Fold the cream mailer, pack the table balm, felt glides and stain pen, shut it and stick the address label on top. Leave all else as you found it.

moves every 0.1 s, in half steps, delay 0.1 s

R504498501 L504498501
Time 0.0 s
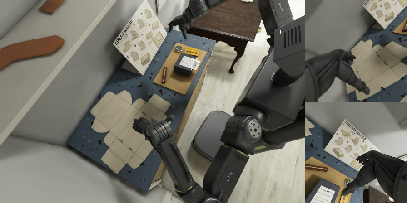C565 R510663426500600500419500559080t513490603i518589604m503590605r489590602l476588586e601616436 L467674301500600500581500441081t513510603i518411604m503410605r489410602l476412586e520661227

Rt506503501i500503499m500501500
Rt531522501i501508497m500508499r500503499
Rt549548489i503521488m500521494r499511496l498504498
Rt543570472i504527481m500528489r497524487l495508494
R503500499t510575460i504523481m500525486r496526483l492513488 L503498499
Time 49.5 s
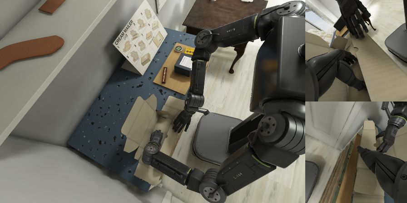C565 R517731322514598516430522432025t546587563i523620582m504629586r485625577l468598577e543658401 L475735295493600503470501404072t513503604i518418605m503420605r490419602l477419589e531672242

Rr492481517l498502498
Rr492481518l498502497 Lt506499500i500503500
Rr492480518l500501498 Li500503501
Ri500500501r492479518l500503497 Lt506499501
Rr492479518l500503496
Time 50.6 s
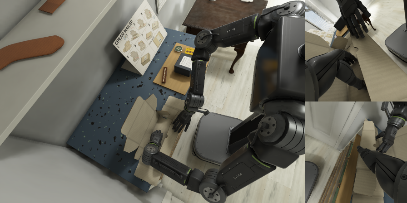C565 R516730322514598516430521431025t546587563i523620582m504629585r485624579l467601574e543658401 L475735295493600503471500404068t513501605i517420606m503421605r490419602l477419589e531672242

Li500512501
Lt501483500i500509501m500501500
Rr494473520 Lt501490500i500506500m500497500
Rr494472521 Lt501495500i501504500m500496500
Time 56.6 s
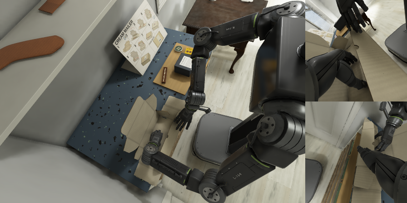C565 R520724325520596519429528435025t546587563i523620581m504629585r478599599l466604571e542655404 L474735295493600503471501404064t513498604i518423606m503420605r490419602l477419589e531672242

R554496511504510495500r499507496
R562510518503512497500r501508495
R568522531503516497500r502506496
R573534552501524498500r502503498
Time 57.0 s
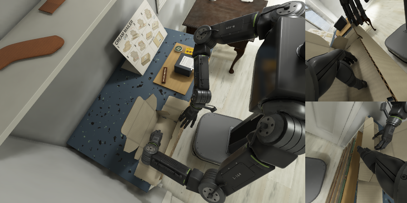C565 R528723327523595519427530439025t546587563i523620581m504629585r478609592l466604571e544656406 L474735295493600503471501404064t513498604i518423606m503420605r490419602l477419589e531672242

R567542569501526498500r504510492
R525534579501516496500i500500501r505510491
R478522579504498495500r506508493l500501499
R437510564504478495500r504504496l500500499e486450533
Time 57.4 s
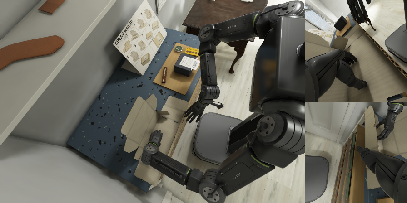C565 R537728335525595517421530447025t546587563i523620581m504629585r481618586l466604571e551660413 L474735295493600503471501404064t513498604i518423606m503420605r490419602l477419589e531672242

R417502547504464495500
R413498530504456495500l500499500
R418496515504452495500l500500501
R424494505504450495500r498501498
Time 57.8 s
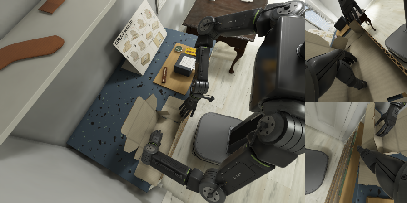C565 R525729344525594524433534435025t546587563i523620582m504629585r487621583l467603571e546650416 L474735295494600503471501404064t513498604i518423606m503420605r490419602l477419589e531672242

R425492496505450498500r498501498
R421488484503450499500r499501499
R417488472502450501500
R425486450500450500500r501500501
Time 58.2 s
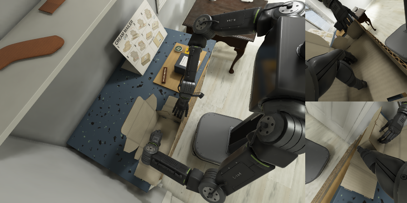C565 R513728344519593532453537420024t546587563i523620582m505627587r484622581l467604572e539645409 L474735295494600503471501404064t513498604i518423606m503420605r490419602l477419589e531672242

R437488433499452502500m498502497e462488416
R460490439499464502500m499502498
R481492465499480502500r500500499
R504482506497500501500m501500501r500501498
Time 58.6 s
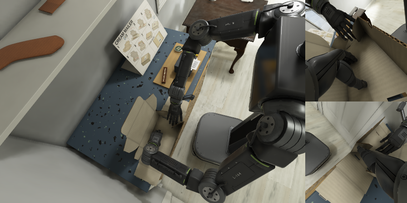C565 R504726335511593536473538411025t546587563i522619583m503630584r485622582l467603572e534643399 L474735295494600503471501404064t513498604i518423606m503420605r490419602l477419589e531672242

R520470539492516504500i500502498r500500499
R540466561485530505500
R553468570480538508500i501502497m500501499r500499501
R571476570480542510500
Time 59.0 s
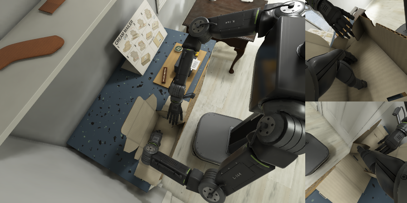C565 R507722340511594531466533412025t546587563i522621581m504629586r485622581l467603572e538641411 L474735295494600503471501404064t513498604i518423606m503420605r490419602l477419589e531672242

R583482566482546508500
R600496553487550506500i500501498
R610506542492552504500i500501499
R620516533496554501500
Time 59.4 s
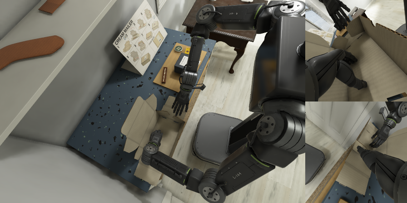C565 R517720349512597520447524419025t546587563i523620583m504630584r485622582l467603572e548643424 L474735295494600503471501404064t513498604i518423606m503420605r490419602l477419589e531672242

R620518526498554499500e590556545
R606518523501548498500i500502498
R585514518501538498500
R555510511500524500500
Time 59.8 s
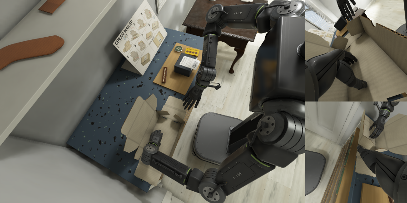C565 R537722354517598514424522439026t546587563i523621581m504630584r485621582l467603572e564652433 L474735295494600503471501404064t513498604i518423606m503420605r490419602l477419589e531672242

hold
hold
hold
hold
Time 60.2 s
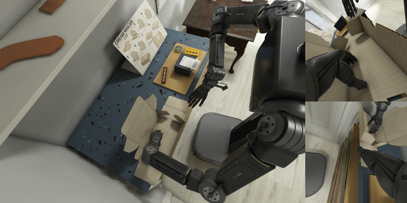C565 R543723355518598512420522445026t546587563i522621581m504630584r485621582l467603572e568654434 L474735295494600503471501404064t513498604i518423606m503420605r490419602l477419589e531672242

R500500500501500498500
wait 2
R498500499
R496500501
R478504509502504505500
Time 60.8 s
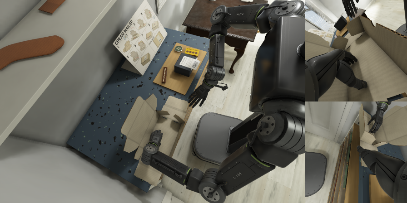C565 R543723355518597513420522445026t546587563i522621581m504630584r485621582l467603572e567654434 L474735295494600503471501404064t513498604i518423606m503420605r490419602l477419589e531672242

R455508520503508510500
R419514535505514515500
R392518546507518522500e488492498
R372522556510522525500
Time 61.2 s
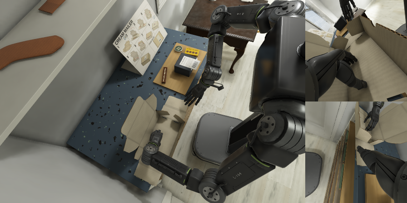C565 R533725359513598514415518450026t546587563i522621581m504630584r485621582l467603572e567654434 L474735295494600503471501404064t513498604i518423606m503420605r490419602l477419589e531672242

R364524559511522527500
R368526559510522527500 L503516499
R379530554508520526500
R403540544507516522500e485518478 L503512499
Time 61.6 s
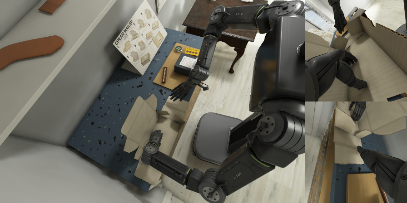C565 R515728367503598518409510460026t546587563i522621581m504630584r485621582l467603572e565654433 L474735295494600503471501404064t513498604i518423606m503420605r490419602l477419589e531672242

R429550532505512515500 L503508499
R457560519505508510500 L503504499
R480564508 L503500499e498492493
R503550499 L503498499
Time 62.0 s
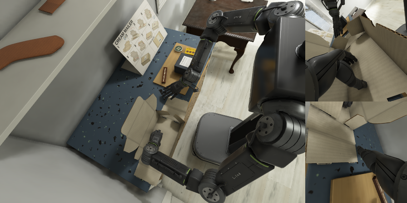C565 R503736373497598520406504466026t546587563i522621581m504630584r485621582l467603572e563657429 L474735295494600503471501404065t513499604i518423606m503420605r490419602l477419589e531672242

R518530492
R527512489 Lt500502500i500497500
R532504488i500499501m500499501 Li499497500
R533502486i501499501
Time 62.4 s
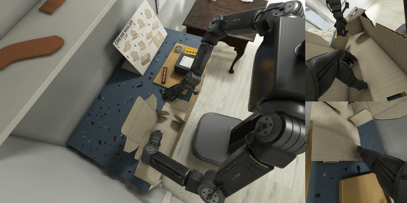C565 R505741371496598521406503467027t546587563i522622580m503631584r485621582l467603572e564661427 L474735295493600502471500404069t513501604i518419606m503420605r490419602l477419589e531671241

R533502486 Li500500499
R533502486i501499501 Li500501500
R533502486i502500500m501498501 L502500501
R525502490i502499500 L502508501
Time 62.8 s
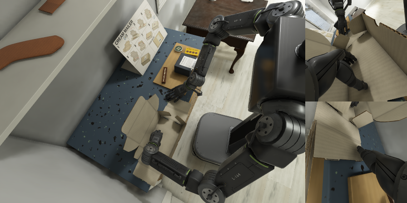C565 R509741369495598521406502467026t546587563i521621582m503630584r485621582l467603572e566662427 L474735295493600502471500404070t513502604i518419605m503420605r490419602l477419589e531671241

R517500495i502500499m501498502 L502516501e494498504
R504486499i502499500m500499501 L502516501m500499500
R497470501i503500499
R492456504i503499499m500499502e486472516 L503516499
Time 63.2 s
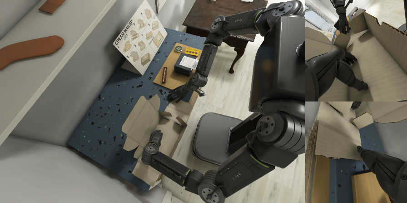C565 R512739369496598521406503467024t546587563i522619583m504628585r485621582l467603572e567662427 L474735295493600503471501404070t513502604i517420606m503420605r490419602l477419589e530670241

R490450505i502502497m500500501
R490458505i500502497 Lm500498500
R492468504i499502497m500500499
R496480501
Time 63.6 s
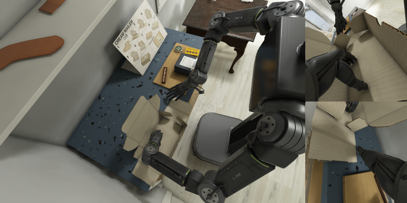C565 R510733369496598521406503467024t546587563i523619584m504628586r485621582l467603572e565658430 L474735295493600503471501404070t513502604i517420606m503420605r490419602l477419589e530670241

hold
Rm500501500 Lt500499501
Rm500500501 Lm500498501
Rm500500501
